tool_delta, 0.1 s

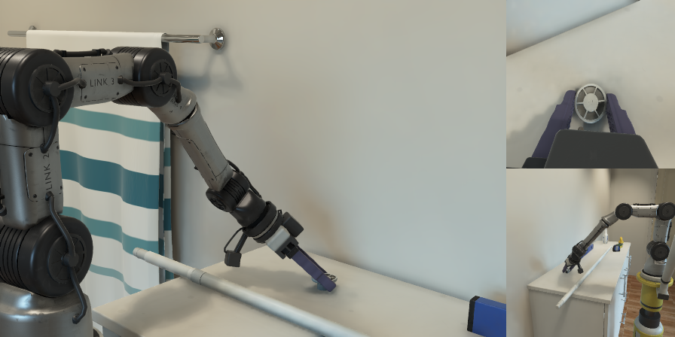R 131 428 1030, 71 69 11, 16 0 -99, 36. Camera 447, 0 22 98, 100 -1 0

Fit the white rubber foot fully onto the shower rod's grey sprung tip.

R508498489500500500497
